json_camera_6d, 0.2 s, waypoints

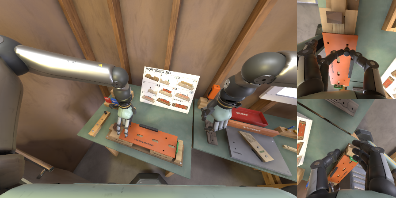R 290 117 486, 1 68 74, 28 70 -65, 30, tips 0 -25 145, 23 23 146, 0 23 146, -23 23 146. L -116 136 587, -2 73 69, 32 -65 69, 11, tips 0 16 144, 23 -79 145, 0 -13 146, -23 -77 145. Base. Camera 1522, 0 -68 -74
{"right": {"position": [0.290, 0.117, 0.486], "rotation": [0.959, -0.214, 0.185, 0.283, 0.704, -0.651], "gripper": 0.030, "thumb": [0.000, -0.025, 0.145], "index": [0.023, 0.023, 0.146], "middle": [0.000, 0.023, 0.146], "ring": [-0.023, 0.023, 0.146]}, "left": {"position": [-0.116, 0.136, 0.587], "rotation": [-0.947, -0.230, 0.223, 0.320, -0.646, 0.693], "gripper": 0.011, "thumb": [0.000, 0.016, 0.144], "index": [0.023, -0.079, 0.145], "middle": [0.000, -0.013, 0.146], "ring": [-0.023, -0.077, 0.145]}, "base": [0.000, 0.000, 0.000]}

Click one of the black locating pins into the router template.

{"right": {"position": [0.290, 0.117, 0.485], "rotation": [0.959, -0.215, 0.185, 0.283, 0.704, -0.651], "gripper": 0.030, "thumb": [0.000, -0.025, 0.145], "index": [0.023, 0.023, 0.146], "middle": [0.000, 0.023, 0.146], "ring": [-0.023, 0.023, 0.146]}, "left": {"position": [-0.117, 0.142, 0.592], "rotation": [-0.947, -0.230, 0.223, 0.320, -0.645, 0.694], "gripper": 0.000, "thumb": [0.000, -0.004, 0.135], "index": [0.023, -0.079, 0.145], "middle": [0.000, 0.016, 0.130], "ring": [-0.023, -0.078, 0.145]}, "base": [0.000, 0.000, 0.000]}
